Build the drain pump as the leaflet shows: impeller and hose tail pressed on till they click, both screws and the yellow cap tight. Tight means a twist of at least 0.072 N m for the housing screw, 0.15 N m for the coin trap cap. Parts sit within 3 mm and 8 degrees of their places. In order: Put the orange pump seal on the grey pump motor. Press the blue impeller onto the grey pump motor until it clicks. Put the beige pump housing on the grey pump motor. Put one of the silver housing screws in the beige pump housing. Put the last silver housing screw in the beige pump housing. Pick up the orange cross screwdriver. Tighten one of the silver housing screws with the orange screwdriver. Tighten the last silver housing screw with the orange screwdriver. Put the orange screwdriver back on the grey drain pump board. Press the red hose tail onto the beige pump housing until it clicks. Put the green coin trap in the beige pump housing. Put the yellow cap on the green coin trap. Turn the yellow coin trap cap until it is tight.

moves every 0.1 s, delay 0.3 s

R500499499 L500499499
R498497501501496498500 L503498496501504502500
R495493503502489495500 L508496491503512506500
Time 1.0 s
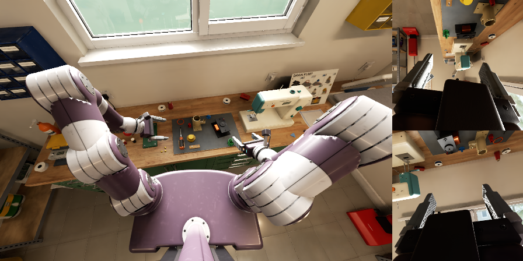C560 R556649329480558579403498477094e562547277 L457654342572564528482479596094e426553305

R492489505503480491500 L513493485505521511500
R490486505504472487500 L515491479507529515500
R492486502504468484500 L513490478509533518500
R495487498503467482500 L510489479511534519500
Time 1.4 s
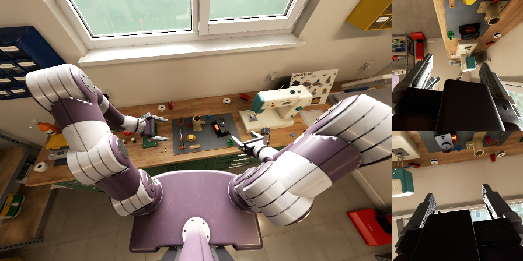C560 R554647330472558577407505463094e561546277 L460653339570569519500474597094e431550303

R499489494502467481500 L505488483512534519500
R503490492502468479500 L501487487513534520500
R509492491501469478500 L498485492514533520500
R515493491500470476500 L497483497516533519500
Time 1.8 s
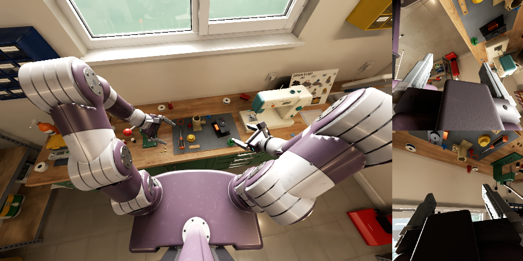C560 R552642330454564562438528426094e558541276 L463649331553585501551467579094e441541295

R522492491499472475500 L498481502517532518500
R527491491499472475500 L499478506518531518500
R533488492498473473500 L500474510519531518500
R538486494498474472500 L502471512520530517500
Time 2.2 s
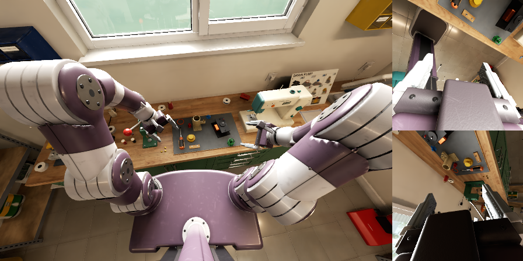C560 R558639326456579543487541410094e554538273 L463642330528596502588474539094e449536282

R542481497498476471500 L504472512519526515500
R545477499498477470500e493488495 L505478510515520511500e500499483
R548471501497478469500 L504485507509512506500e499499486
R549466504497479468500 Le499500493
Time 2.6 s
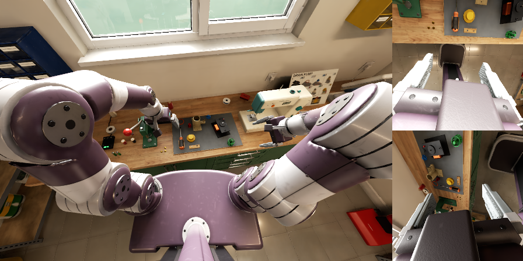C560 R573633324476593528537535414094e550535270 L463631335508597522599493492094e451532268

R543466505497483472500
R532471504498488479500
R520481502499493487500 L499500499500500500500
R509491501
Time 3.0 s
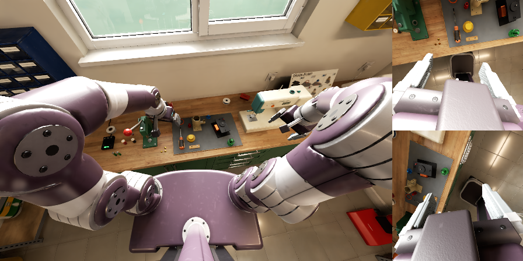C560 R593621325510597523571509430094e546533267 L465628337505596529598500481094e451533264

R502498500500500498500
hold
hold
B502497501
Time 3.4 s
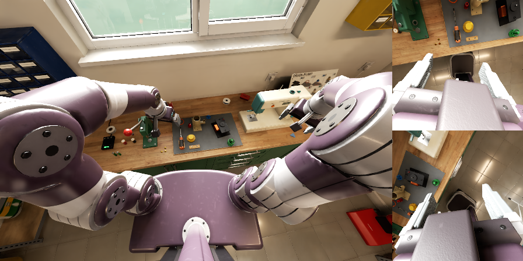C559 R598616326519595523576500435094e546533266 L465628337505596529598500481094e451533264

B507488504
B515477508
B522466512
B527457515
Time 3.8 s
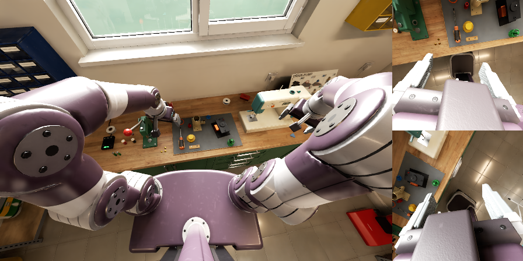C559 R599616327520595523576500435094e547533267 L465628337506595529598500481094e452533265

B532450518
B535446519
B535446519
B534447519
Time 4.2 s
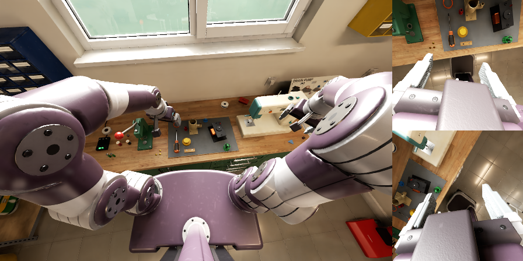C559 R599617327520595523576500434094e547533266 L465628337506596529598500481094e451533265

B530453517
B525460514
B519469511
B513480507
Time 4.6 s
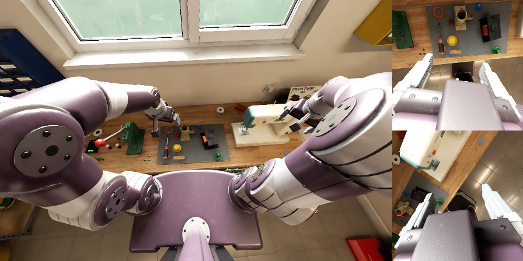C560 R598617326519595523576500434094e545533265 L464628336505596529598500481094e450533264

R495497496
hold
hold
hold
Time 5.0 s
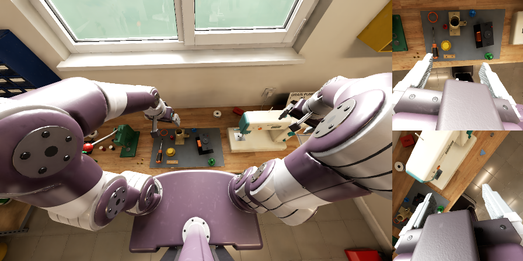C560 R597617326519596523576500434094e543532263 L463628336505596529598500481094e448533263

hold
hold
hold
hold
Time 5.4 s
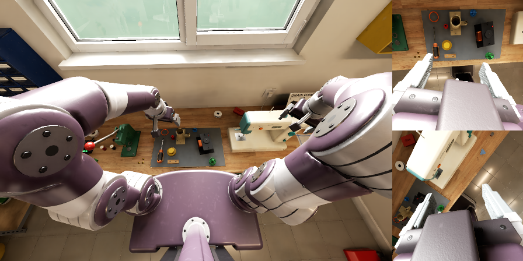C559 R599616326520595523576500434094e546533266 L465628337506595529598500481094e452533265

hold
hold
hold
R500502500 L500502500
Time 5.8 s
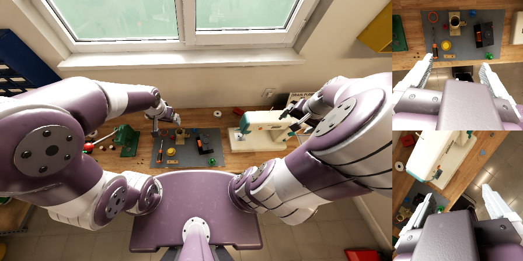C560 R598617326520595523576500434094e545533265 L464628337505596529598500481094e450533264

R500510500e500509500 L500509500e500509501
R500518500e500518500 L500518500e500518500
R500522500e500523500 L500523500e500523500
R499522500e500522500 L499523500e500522500
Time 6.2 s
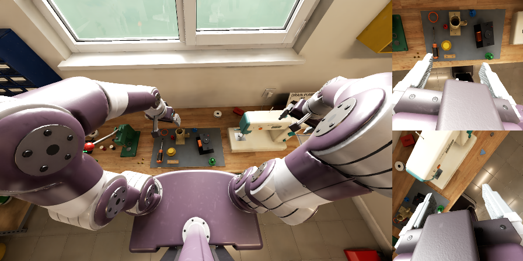C559 R598617326520595523576500434094e546533266 L465629337505596529598500481094e451533265

R499519499e499521499 L499519499e500521499
R499512499e499516499 L499512499e499516497
hold
hold
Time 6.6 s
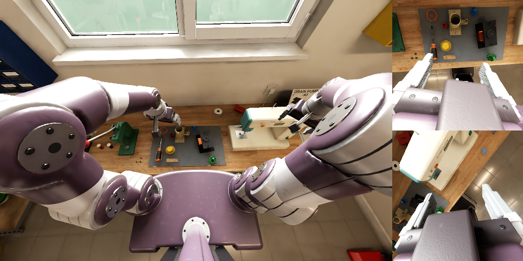C560 R598617326520595523576500434094e546533266 L464629337505596529598500481094e451533265

hold
hold
hold
L495511507501498500500
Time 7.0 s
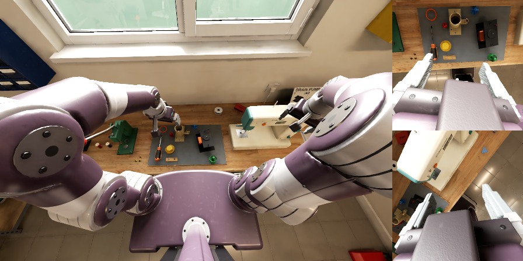C559 R598617326520595523576500434094e545533265 L464628337505596529598500481094e451533264

L489524516502495500495
L484536524502493500500
L480543529502492500497
L479546531502492500500e501517558
L478547531502492500497e498522559
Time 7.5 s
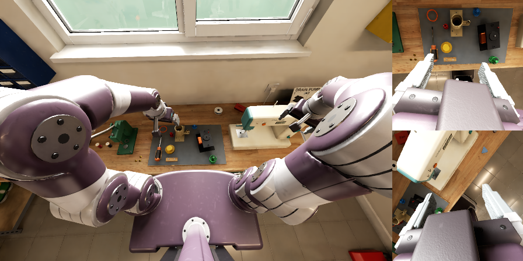C559 R598617326520595523576500435094e545533266 L462635341504595530599500486089e452535275

L478548530502493500500e495528557
L477548530502493500496e493533553
L477547530502494501500e491537549
R500499499e500500500 L476547530502494501500e489541542
